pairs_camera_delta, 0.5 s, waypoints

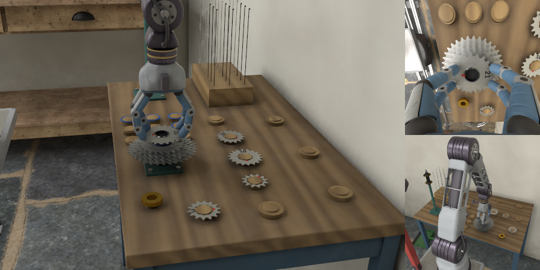R -85 -14 1037, -3 90 44, 98 -5 18, 54, tips 19 -30 145, 18 40 146, -18 39 146, -18 -42 147. Base. Camera 519, 1 -91 -42

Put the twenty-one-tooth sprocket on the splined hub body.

position x=+1 y=+3 z=+3 rotation rx=-0.9 ry=+0.2 rz=+0.8 grip=-16 thumb thumb_x=+0 thumb_y=+0 thumb_z=+0 index index_x=+0 index_y=-7 index_z=-1 middle middle_x=+0 middle_y=-8 middle_z=-1 ring ring_x=+0 ring_y=+9 ring_z=-1 | base forward=+0 left=+0 turn_left=+0.0
